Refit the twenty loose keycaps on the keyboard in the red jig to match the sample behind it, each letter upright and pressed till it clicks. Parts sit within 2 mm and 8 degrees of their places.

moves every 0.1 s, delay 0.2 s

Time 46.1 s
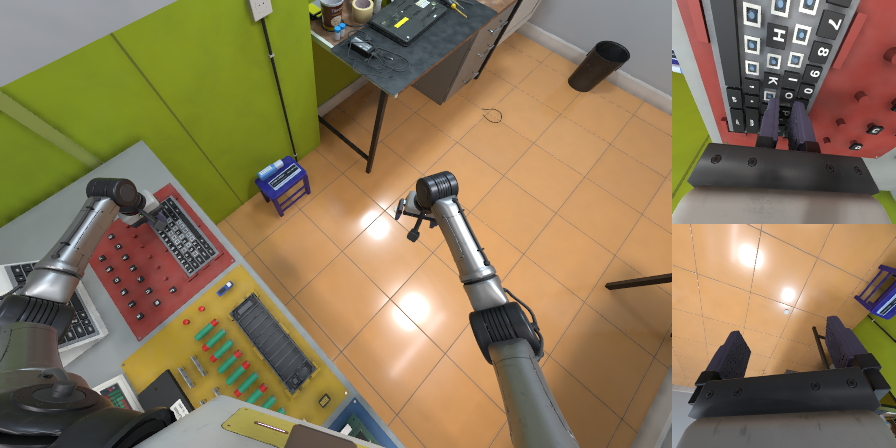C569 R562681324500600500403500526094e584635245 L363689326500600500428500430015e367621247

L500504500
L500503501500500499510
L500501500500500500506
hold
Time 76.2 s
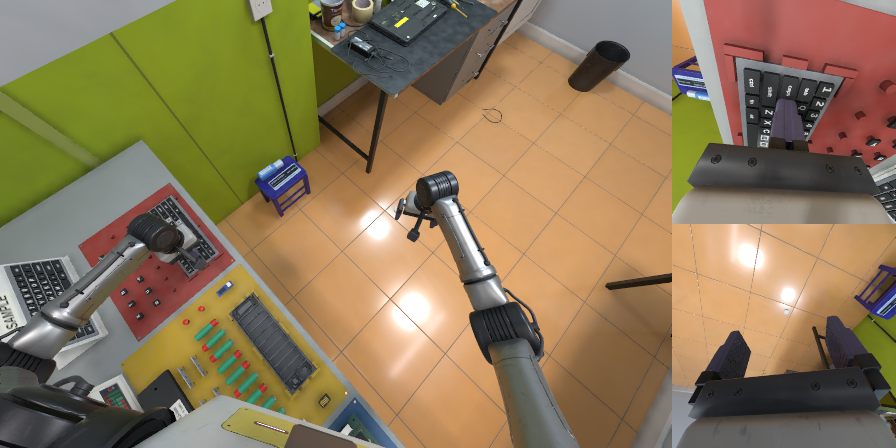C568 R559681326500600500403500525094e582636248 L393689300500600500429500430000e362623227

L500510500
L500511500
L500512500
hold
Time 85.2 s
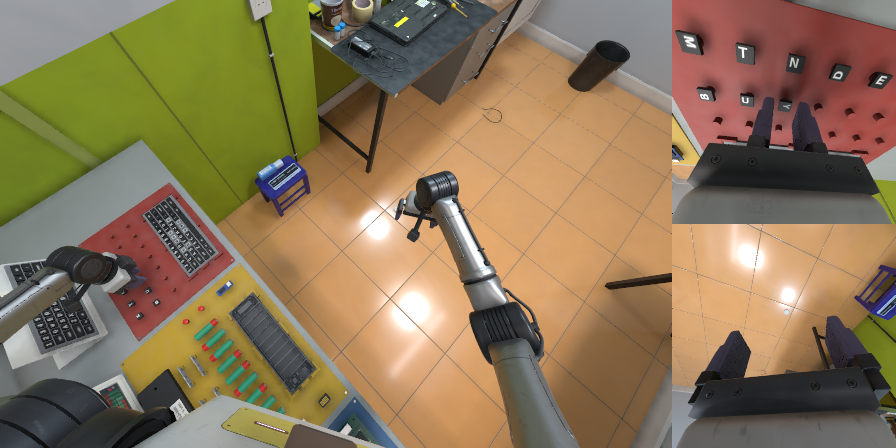C568 R559681326500600500403500525094e582635248 L357687280500600500430500571026e349598211

hold
hold
L500503501
L500506500
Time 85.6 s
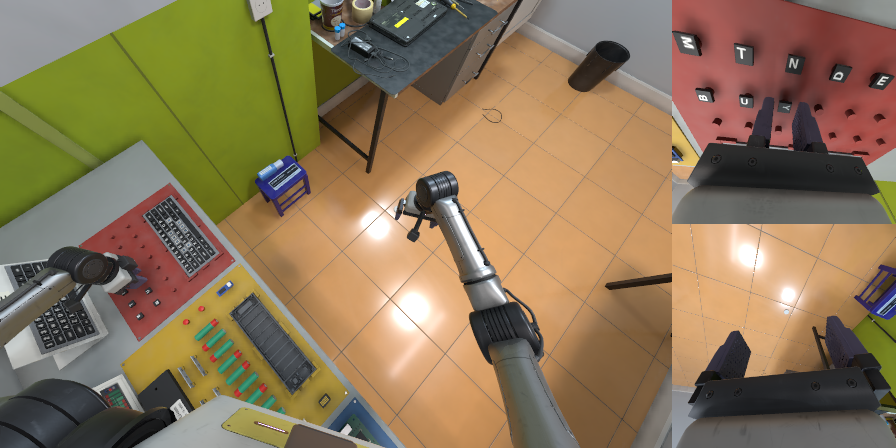C569 R562681324500600500403500526094e584635246 L360688280500600500430500572026e350598212

L500507500
L500505499500500500484
L500503500
hold
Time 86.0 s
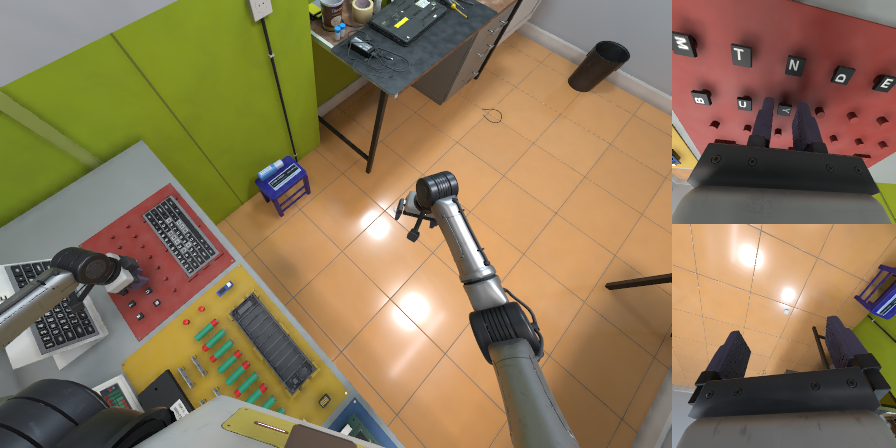C569 R562681324500600500403500526094e584635245 L360690280500600500430500572026e351599212

hold
hold
hold
hold
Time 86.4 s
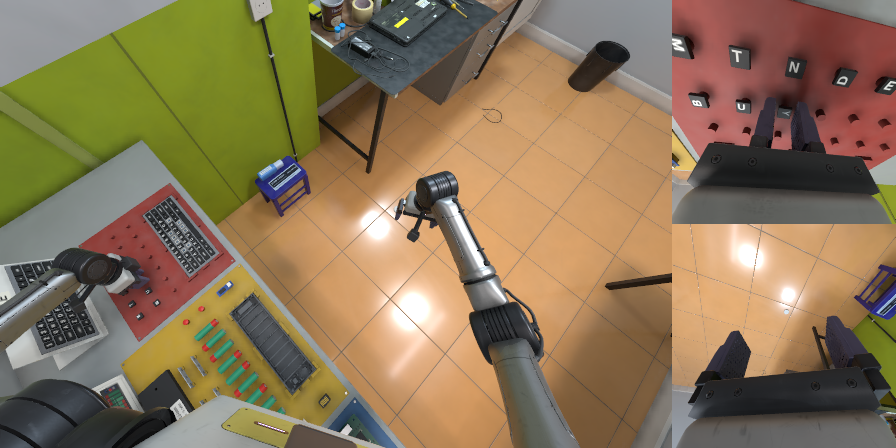C569 R562681324500600500403500526094e584635246 L360690280500600500430500572016e351599212

L500496500e501502496
L500491501500499500494e502503492
L503489506500489500500e506513491
L507491513500476500500e508519498
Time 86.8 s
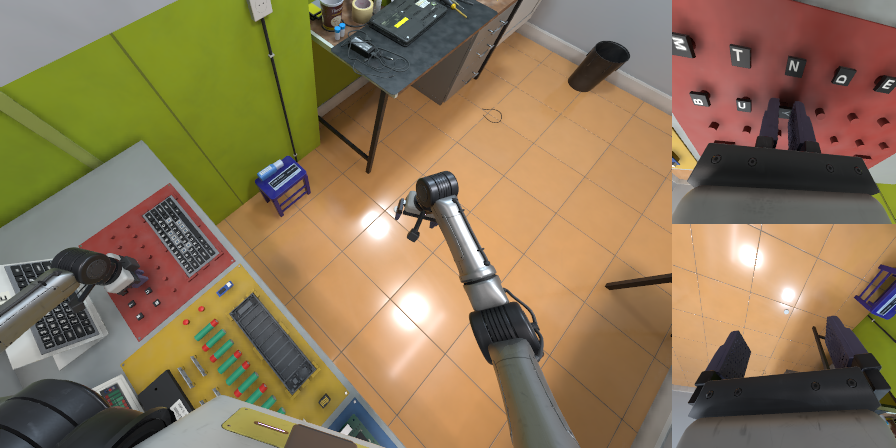C569 R562681324500600500403500526094e584635245 L360688280500600500430500571015e351600211

L513495524500463500500
L517497533500456500500
L520498540500451500500
L522499542500449500500
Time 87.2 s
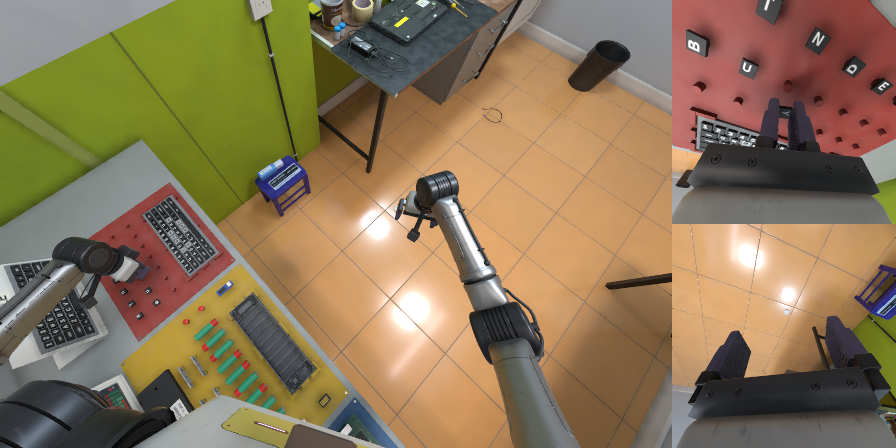C568 R559681326500600500403500525094e582635248 L362686289500600500405500531015e354609213

L522501541500449500500
L520502538500451500500
L516504531501456500500
L512506523500463501500
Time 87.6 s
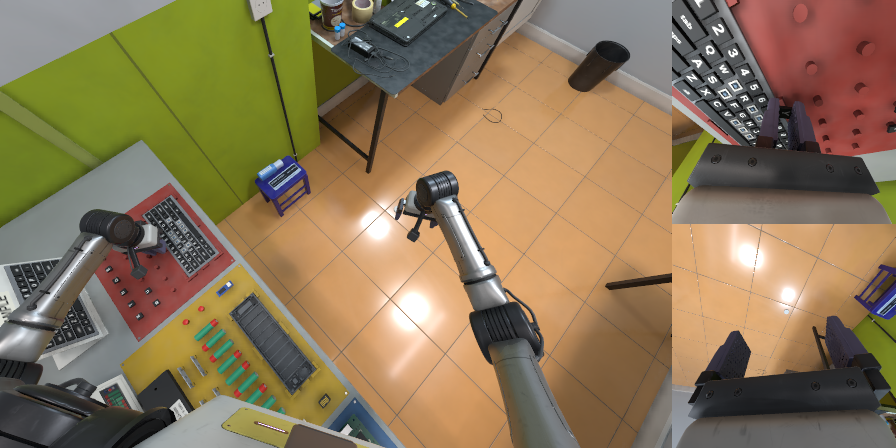C568 R559681326500600500403500525094e582636248 L370686306500600500408500460015e363624226

L507507513500476500500
L503505505500490500500
hold
hold
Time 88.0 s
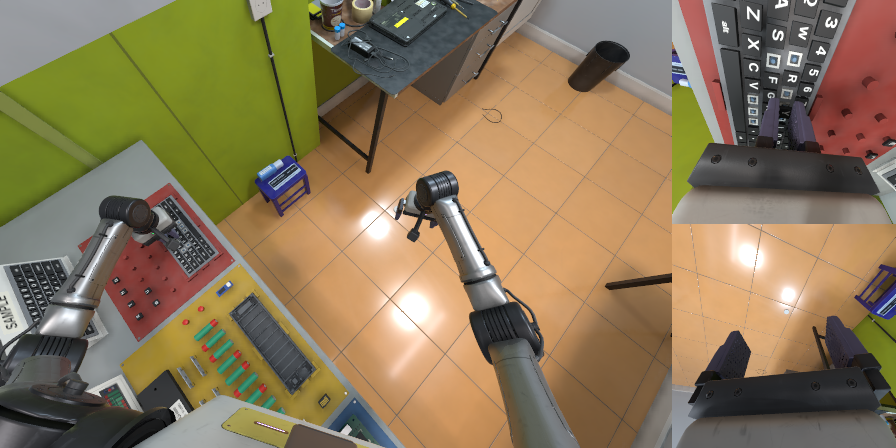C568 R559681326500600500403500525094e582636248 L374688312500600500429500429015e369631232

hold
hold
L500502500
L499504500
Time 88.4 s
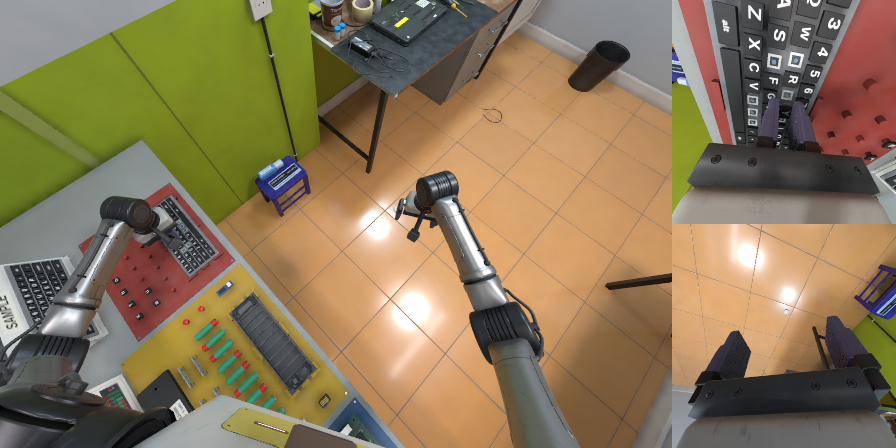C568 R559681326500600500403500525094e582636248 L374688312500600500429500430015e369631231

L500504500
L500503500500500500510
L500502500501500500506
hold
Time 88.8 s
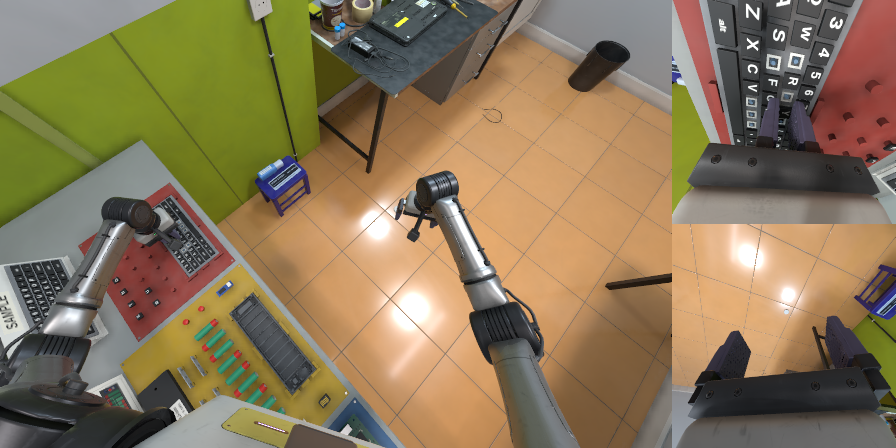C568 R559681326500600500403500525094e582636248 L374690312500600500429500430015e370631232

L500500500500500500500
hold
L500498500
L500495500500500500479
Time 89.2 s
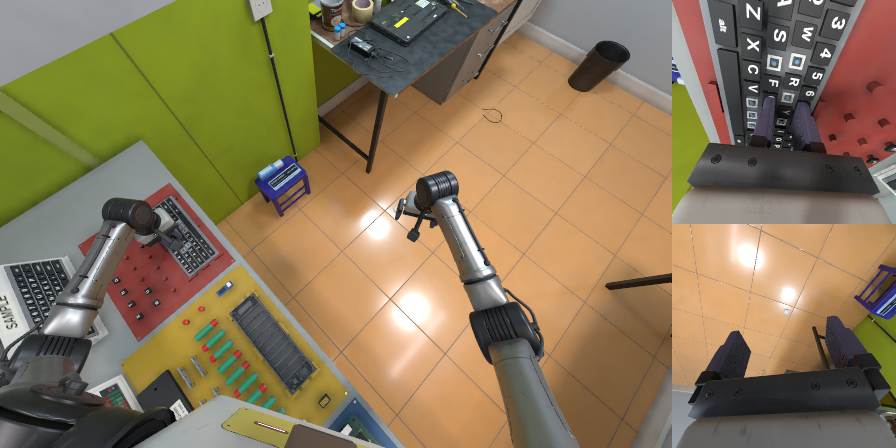C568 R559681326500600500403500525094e582636248 L374690312500600500429500429021e370632231

hold
hold
hold
hold
